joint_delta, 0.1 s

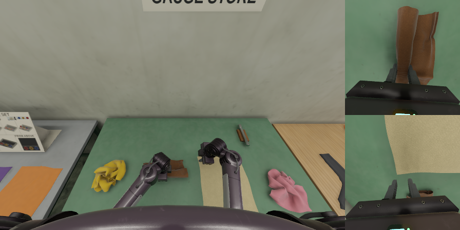R joints -10 -10 15 104 -54 -84 -51, 405 -175 942, 14 17 -98, -99 3 -14, 30. L joints -12 9 -34 102 -5 -87 -50, 320 50 905, 0 0 -100, 100 0 0, 27. Torso joints 944. Base. Head 0 49. Camera 132 0 1653, 66 0 -75, 0 -100 0

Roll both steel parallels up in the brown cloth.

R499500500500500501500500 L499502498500501502502491 B500500500 E499499
